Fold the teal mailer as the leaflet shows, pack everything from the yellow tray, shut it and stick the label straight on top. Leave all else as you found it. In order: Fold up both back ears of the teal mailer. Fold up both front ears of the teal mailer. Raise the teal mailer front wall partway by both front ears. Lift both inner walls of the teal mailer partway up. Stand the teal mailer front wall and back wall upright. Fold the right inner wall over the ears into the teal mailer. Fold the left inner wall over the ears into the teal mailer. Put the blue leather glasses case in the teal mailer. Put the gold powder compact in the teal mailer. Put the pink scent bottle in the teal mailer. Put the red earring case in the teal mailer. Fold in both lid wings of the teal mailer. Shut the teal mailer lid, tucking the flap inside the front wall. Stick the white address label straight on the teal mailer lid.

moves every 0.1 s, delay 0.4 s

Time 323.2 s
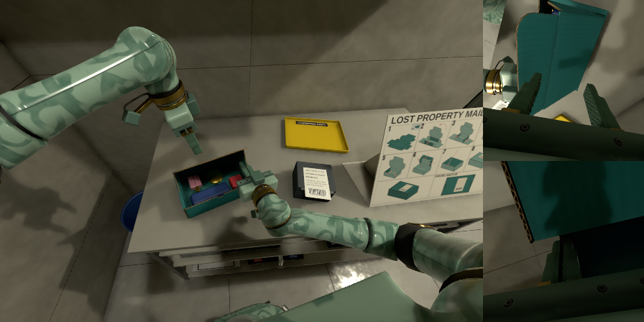C552 R499622344463515592407498463002e588603272 L468588336516599506460501592060e408545281 E483550

R500499499
hold
hold
L503505494
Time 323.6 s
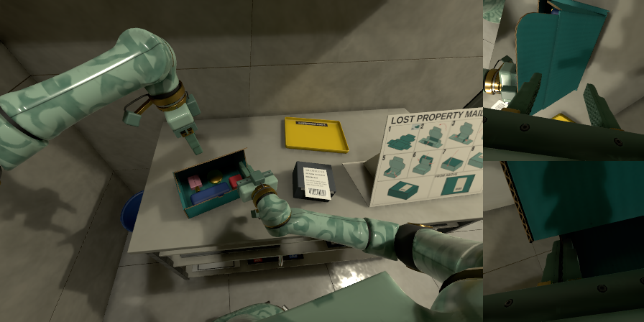C552 R499622344463515592407498463002e588603272 L468588336516598507460500592060e408545281 E483550

L506510488
L508513485
L508514485500499500500
L506515487
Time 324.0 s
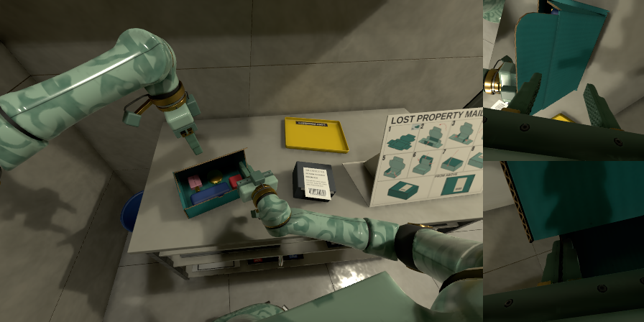C552 R499622344463514592407498463002e588603272 L468588335516598507460500592060e408545281 E483550

L504516490
L503519493
L502520496
L500521499
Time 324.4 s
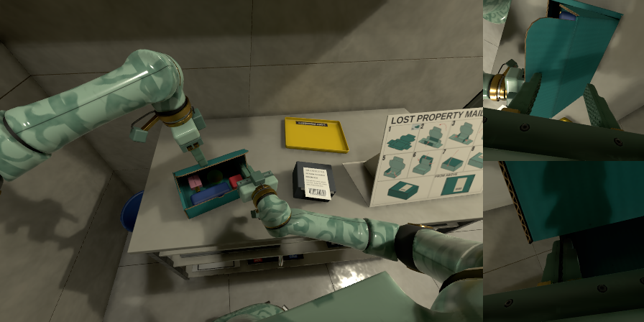C552 R499622344462514592407497462002e588603272 L471594330516598507459500591060e406548280 E483550

L499521502
L497519505
L496517506
L496514507
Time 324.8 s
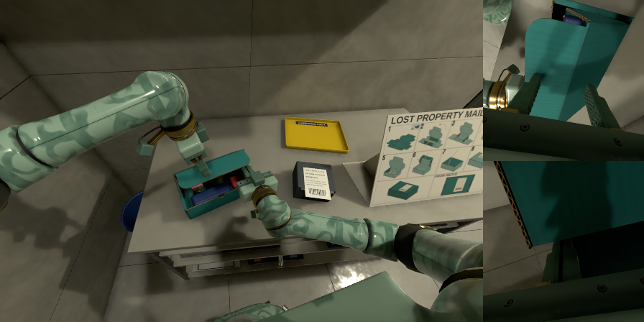C552 R499622344463513592407498463002e588603272 L472601327516598507459501591061e406553279 E483550

L496512507
L496509507
R500499499500500500520 L497507506
hold
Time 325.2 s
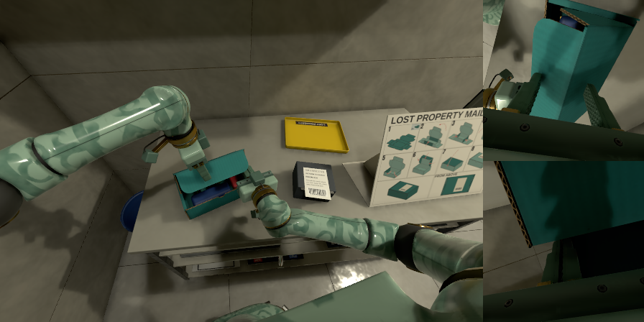C552 R499622344463514592407498462002e588603272 L471608329517598506459501591061e407557278 E483550

L499502501
R500500500 L499501501501500501497
R501499498 L499501501501500501496
R506497487 L499501501500500500509
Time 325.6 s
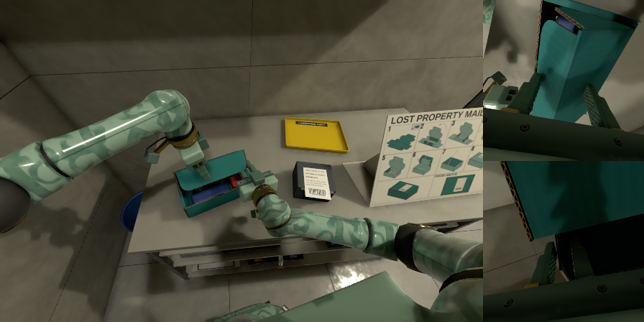C552 R499622344463514592407498462022e588603272 L470611331516598506459501591061e408559278 E483550

R513496477500501498504
R522492485502503489500e518492494
R529489500505504480500e518487504 L500501500501500501495
R531489512506505475500e515486509 L500506499504499502500
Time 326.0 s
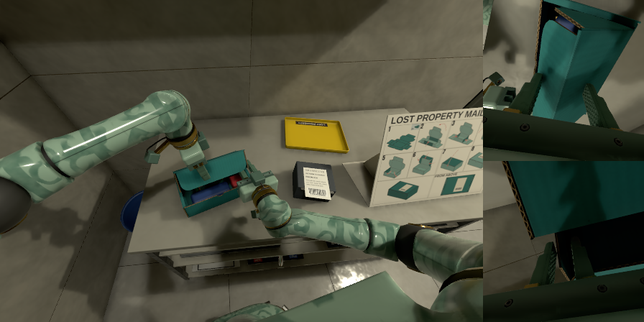C552 R500622343463514592407498462022e588603272 L470611332516598507459500591058e408559278 E483550

R531489515506506473500e512487509 L501511497507499503493
R533490502508506473500e514489501 L501516494510498505500e496514493
R536493486510506473500e518491491 L502518493511497506500
R538495474512506473500e519492485 L502519493511498506500
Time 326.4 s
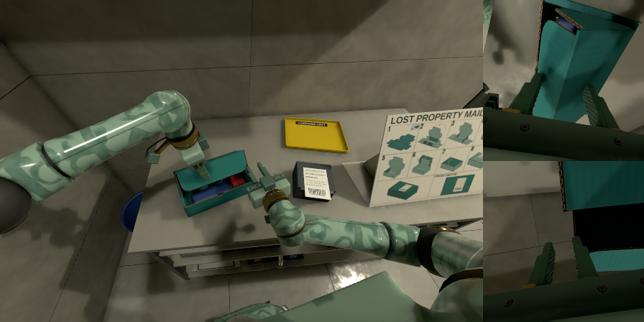C552 R510619339469517594408518466026e595600270 L470611332515598508459499591057e408559278 E483550

R538494468512507474500e519492481 L501517494510498505500
R539495466511508473500e518493479 L501515495508498503500
R537495468509508475500e516493481 L501512495505499502500
R523497479505505484500
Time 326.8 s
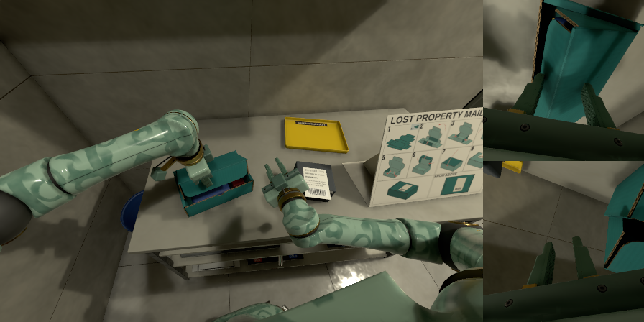C552 R524615337484516597421557478026e602594270 L471617329508597523457482589053e406564276 E483550

R508498492
R501499499501501500500
hold
R502500498501501498500 L499502500499499500503
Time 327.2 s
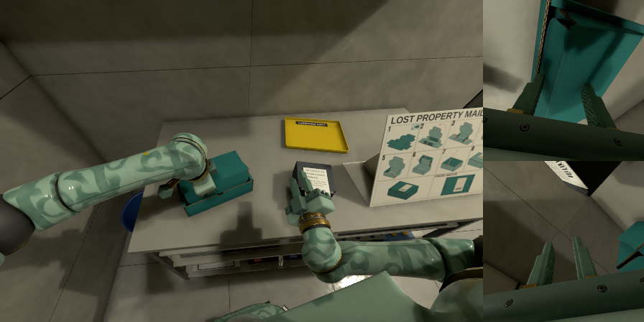C552 R540613323497506600446584493026e610590262 L472622327503594534457470585053e406568274 E483550

R517498486501504488500 L500504502499500500500
R533495473501508478500 L501506504499501500490
R541493466501509474500 L504507499
R542493464501509473500 L505507492498500499500
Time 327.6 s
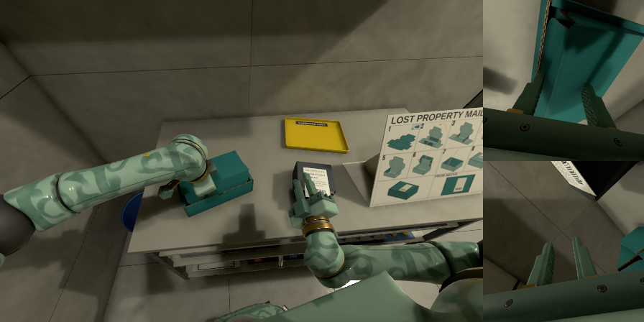C552 R541612322499505600448585495026e611590260 L472622327503594534457471585053e406568274 E483550

R541493465501508476500e518479485 L505508491490502495500
R536493468501506481500e516479489 L503508494482504492500
R522495481500504489500 L503509497478504490500
R508498493500502496500 L503509498478504489507
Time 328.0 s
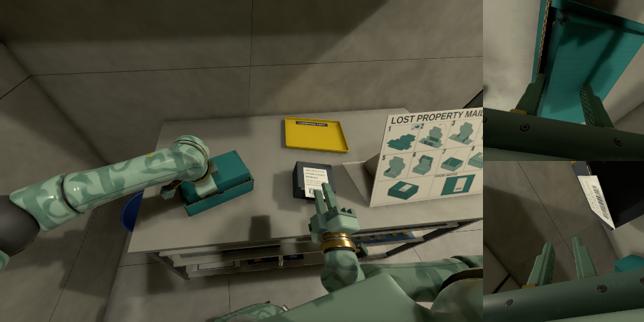C552 R554610311510503599477597499026e616586255 L473624327503594533457471586049e407569274 E483550

L502508499484503492500
L501506499491502495500
hold
L501499500
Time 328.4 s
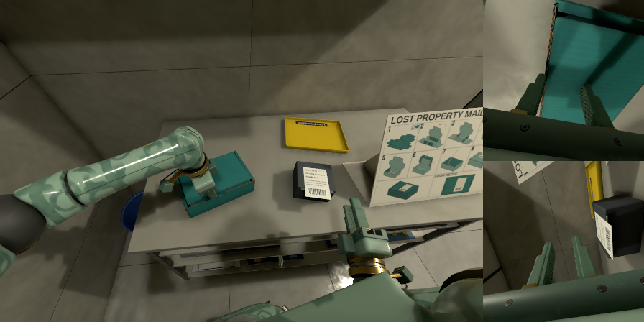C552 R566608300517500599500600500026e622577250 L474627325514599509460497592048e408569275 E483550

L501489500
L499476499500500500489
L488465496501500499500
L477463493502499498500
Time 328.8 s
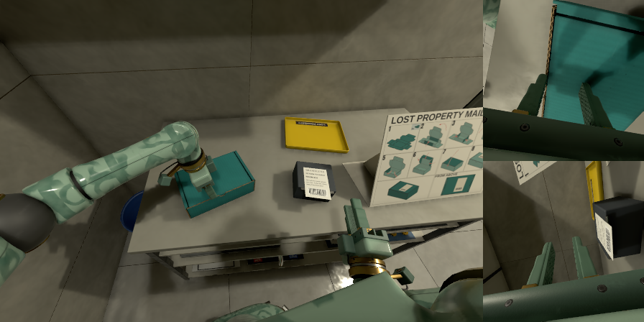C552 R566608300517500598500600500026e622577249 L474628325520598498462510592046e411570275 E483550

L465469490503499497500
L458476487504500496500
L455480486505500495500
L454481486505499496500
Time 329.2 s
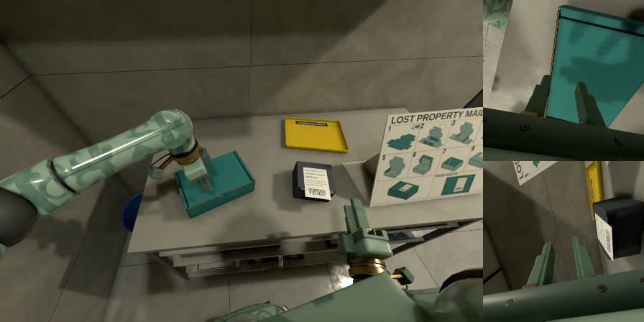C552 R566608300517500598500600500026e622578249 L471618323521598499462509592035e407565276 E483550

L454481485505499496500
L454480485505499496500
L455480486505499496500
L458481487504499496500
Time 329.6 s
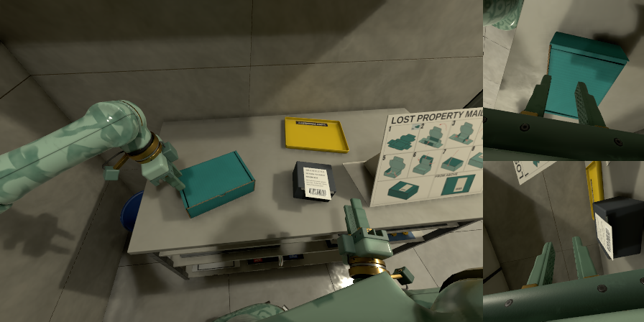C552 R566608300517500598500600500026e622577249 L453607319527596506462505592035e390561266 E483550

L474489492502500497500
R501500500 L491496497
hold
hold
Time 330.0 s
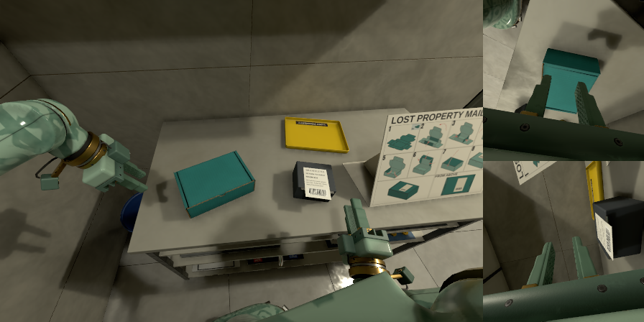C552 R566608300517500598500600500026e622577249 L434599313533593514460500592035e374558250 E483550

R492513505 L500500500
R485526510
R482531513
R482531513500499500500
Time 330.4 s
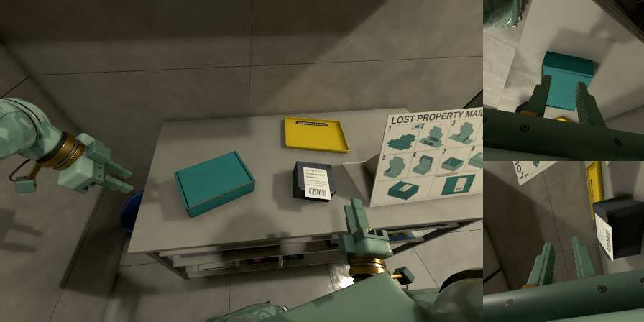C552 R566608300517500598500600500026e622577249 L429597312535593515460500592035e370556244 E483550

R482530514
R485527516
R492518521e488509513
R499508525
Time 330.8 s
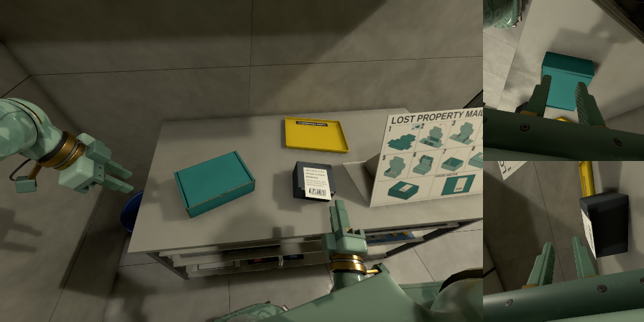C552 R560619304518500598500600501026e617586249 L429597312535593515460500592035e370556244 E483550

R502502523
R502500518
R501500509
R501499503500500500474
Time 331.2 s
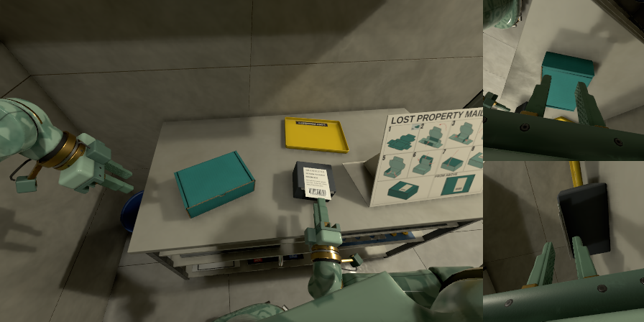C552 R556628313517499599500600501026e609594252 L429597312535593515460500592035e370556244 E483550

hold
hold
hold
hold
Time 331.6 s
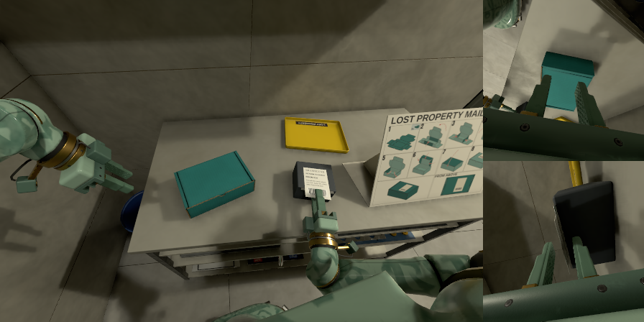C552 R556629319517500599500600500024e609593256 L429597312535593515460500592035e370556244 E483550

hold
hold
R500496499
R500491499
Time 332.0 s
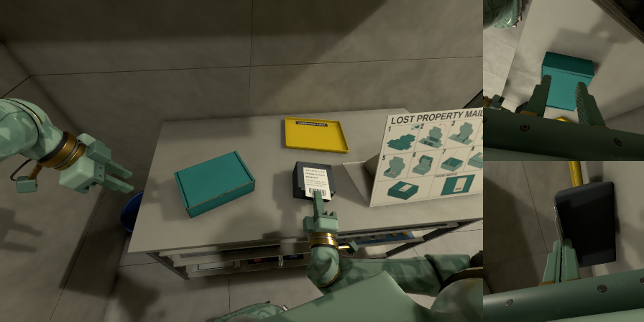C552 R557629319517500599500600500000e609593256 L429597312535593515460500592035e370556244 E483550

R500484498
R500476496
R499466495
R495460495500498500500e510486506
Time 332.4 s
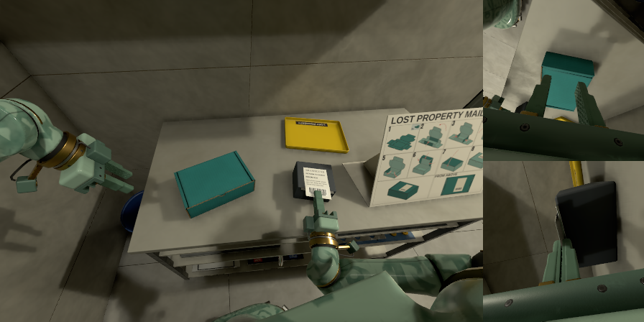C552 R557628319517500599500600500000e609593256 L429597312535593515460500592035e370556244 E483550

R472470499500492500500e499496514
R448484506501485501500e485509520
R435494509501482501500e476517523
R432499509500481500500e472517525
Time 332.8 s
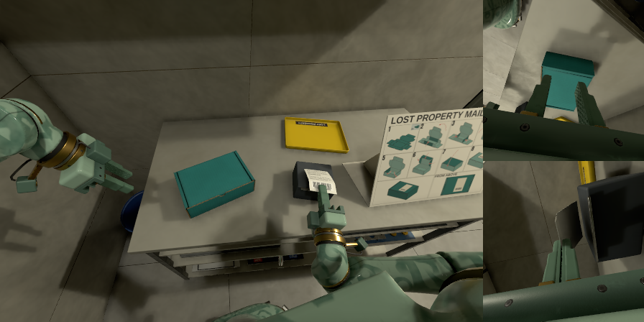C552 R556616318516500599500600500000e613589256 L429597312535593515460500592035e370556244 E483550

R431500509499482499500e469515526
R431500509498482499500e468512527
R431500509496482498500e466508529
R433500510496483498500e466505529
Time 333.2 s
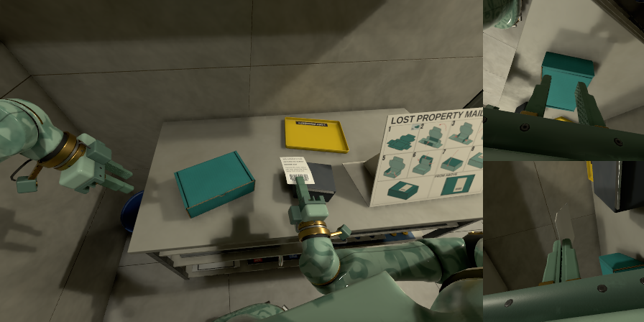C552 R534610320496500600499600500000e608591264 L429597312535593515460500592035e370556244 E483550

R435500511496485498500e464504527
R442500510496487499500e465503523
R464500505e478500514
R487500501499497500500e492499506
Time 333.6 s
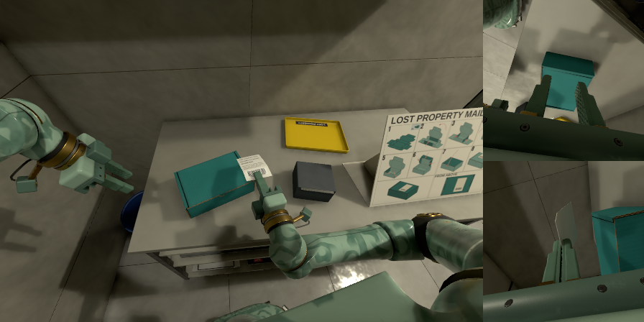C552 R509610325474504597501600497000e594597275 L429597312535593515460500592035e370556244 E483550

hold
hold
hold
hold
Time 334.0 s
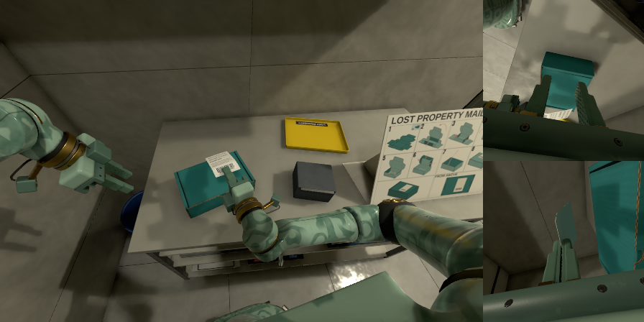C552 R486610329459508591503600492000e581599284 L429597312535593515460500592035e371556244 E483550

R499515501 L515505512500500502465
R498530502 L530512526499499503500
R499533502 L537515532499499503500
R499527501 L537514531499499503500
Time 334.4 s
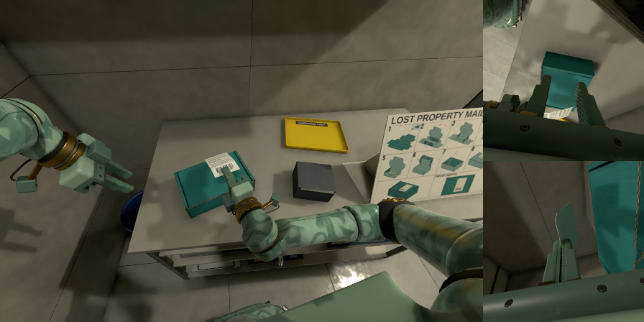C552 R486610329458509590503600492000e581598285 L429597312535593515460500592035e370556244 E483550

R499521499 L536513530499499503500
R500516499 L536513530499499503500
R501509500 L537514531
L537514531500500503500
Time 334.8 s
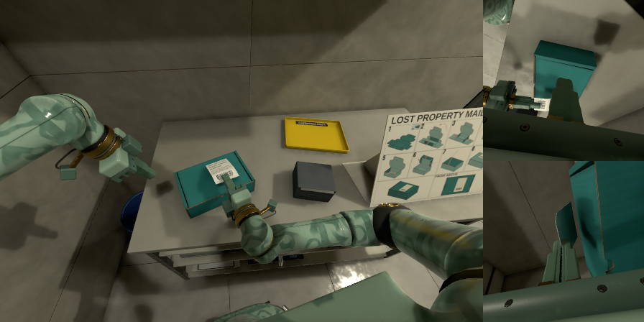C552 R485621330458508590503600492000e579600283 L441602322531594513459500591000e378559255 E483550

L536515530500499503500
L535517529500499503500
L530524523500499502500
L524530517
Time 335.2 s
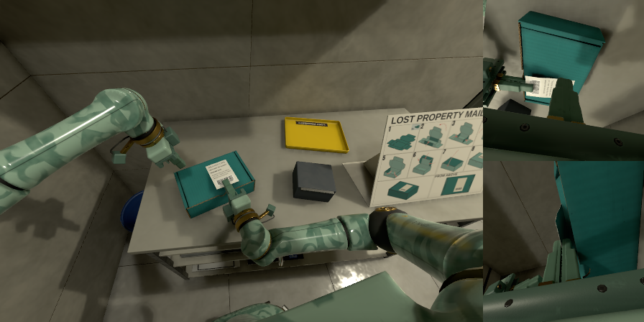C552 R485627330458508590503600492000e578602281 L457608335527595512459501591000e395561270 E483550

L516530510
L510526506
L505519502
R500499499 L502512500
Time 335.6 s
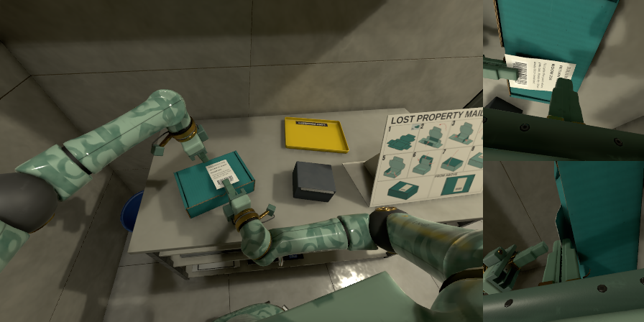C552 R485627330458509590503600492000e578602281 L471617346524597511458501591000e415563280 E483550

L501507500500500500500
L500505500
hold
hold
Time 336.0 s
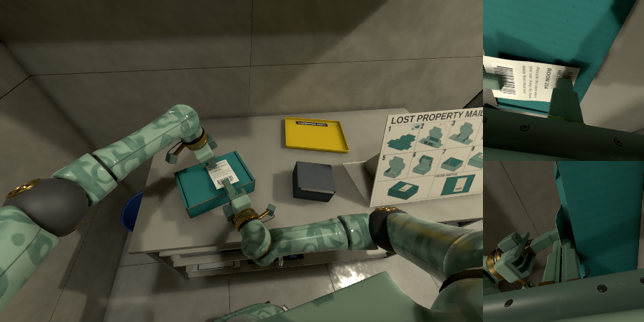C552 R485627330458509590503600492000e578602281 L474627348524597511458500591000e424567280 E483550

R500500499500500500510
R500500499500500500509
hold
R500501500
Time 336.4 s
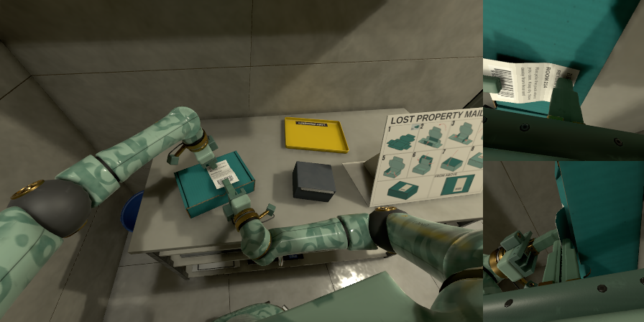C552 R485627330458509590504600492000e578602282 L475628348524597511458500591000e424568280 E483550

hold
hold
R502500496e502498502
R505500490
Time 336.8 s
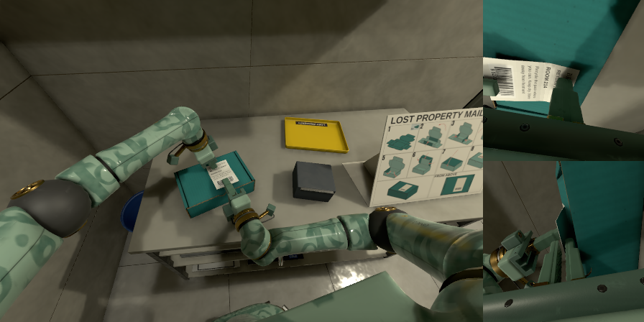C552 R485627330458508590504600493008e578602282 L475628348524597511458500591000e424568280 E483550

R509499481
R512497475
R514494478499500500511 L500499499
R513490487498500499500 L501492497
